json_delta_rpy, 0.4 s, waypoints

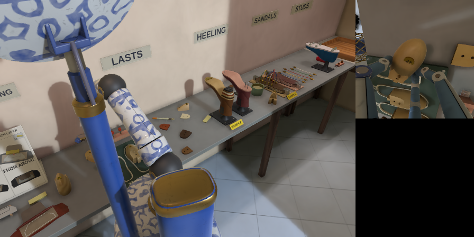R 461 255 79, -26 2 -97, 96 -13 -26, 33, tips 0 -58 146, 4 7 146, -6 5 146. Base. Camera -478 81 922, 78 -19 -59, -27 -96 -5

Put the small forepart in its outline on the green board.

{"arm": {"position": {"x": -14.3, "y": -43.1, "z": 0.9}, "rotation": {"roll": -12.3, "pitch": -0.9, "yaw": -28.9}, "grip": 0.25, "thumb": {"thumb_x": 0.0, "thumb_y": 33.1, "thumb_z": -4.9}, "index": {"index_x": -26.4, "index_y": -19.5, "index_z": -25.6}, "middle": {"middle_x": 28.8, "middle_y": -18.4, "middle_z": -26.0}}}
